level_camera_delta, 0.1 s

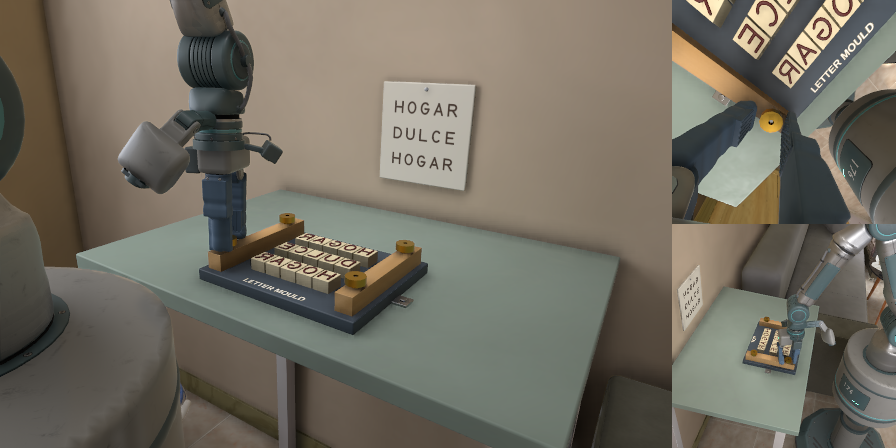R -160 252 653, -1 100 -7, -19 -7 -98, 35. Base. Camera 311, 1 32 95, 100 -2 0

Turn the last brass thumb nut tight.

R509500500500439500500 B500500500
